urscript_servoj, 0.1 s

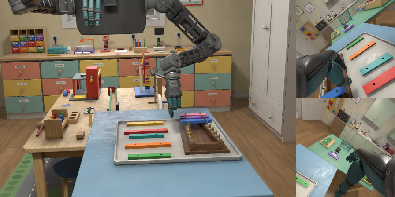R joints 90 20 -71 86 56 -91 60, 625 -28 498, 0 0 -100, 100 0 0, 96, tips 15 -12 123, 21 106 124, 4 106 125, -13 107 122. L joints -17 48 -25 128 3 -61 51, 379 245 106, 1 1 -100, -100 -1 -1, 18, tips 15 -24 125, 15 -70 126, 7 -44 71, -10 -41 63. Torso joints 455. Camera 1924 66 555, -97 5 -24, 6 100 -2
servoj([1.5766, 0.3522, -1.2446, 1.4978, 0.9719, -1.5921, 1.0386]) # right
rq_move(0) # right
set_thumb([0.015, -0.012, 0.123]) # right
set_index([0.021, 0.106, 0.124]) # right
set_middle([0.004, 0.106, 0.125]) # right
set_ring([-0.013, 0.107, 0.122]) # right
servoj([-0.2889, 0.8390, -0.4290, 2.2258, 0.0581, -1.0656, 0.8908]) # left
rq_move(207) # left
set_thumb([0.015, -0.024, 0.125]) # left
set_index([0.015, -0.070, 0.126]) # left
set_middle([0.007, -0.044, 0.071]) # left
set_ring([-0.010, -0.041, 0.063]) # left
set_torso([0.455])

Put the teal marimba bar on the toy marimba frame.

servoj([-0.1953, 0.6692, -0.5534, 2.1405, -0.0564, -1.1182, 0.8655]) # left
set_thumb([0.015, -0.023, 0.125]) # left
set_middle([0.006, -0.043, 0.073]) # left
set_ring([-0.010, -0.041, 0.066]) # left
